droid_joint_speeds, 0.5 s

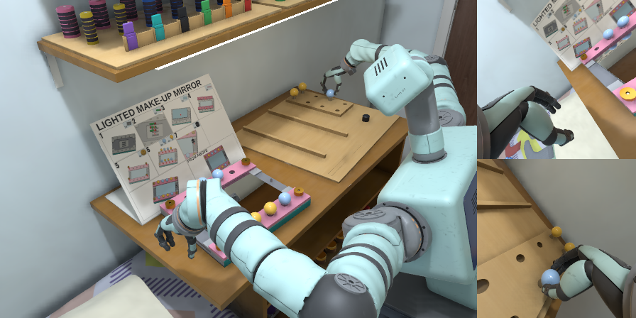R joints 92 94 -79 60 136 -59 -8, 628 -579 58, 0 0 -100, 100 8 0, 26, tips 13 20 104, 18 59 105, 3 59 105. L joints 86 129 -60 124 115 -62 48, 467 425 137, 0 0 -100, -100 -8 0, 42, tips 12 -12 104, 18 -66 105, 3 -67 105. Torso joints 94. Base. Camera -12 802 754, 53 -64 -56, -79 -61 -5

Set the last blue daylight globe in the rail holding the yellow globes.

[0.08, 0.01, 0.03, -0.03, -0.02, -0.12, 0.06, 0.89, -0.001, 0.001, 0.000, -0.002, -0.005, -0.001, 0.000, -0.005, -0.001, 0.00, 0.00, 0.00, 0.00, 0.00, 0.00, 0.00, 0.48, 0.000, 0.000, 0.000, 0.000, 0.000, 0.000, 0.000, 0.000, 0.000, 0.000, 0.000, 0.000, 0.000]
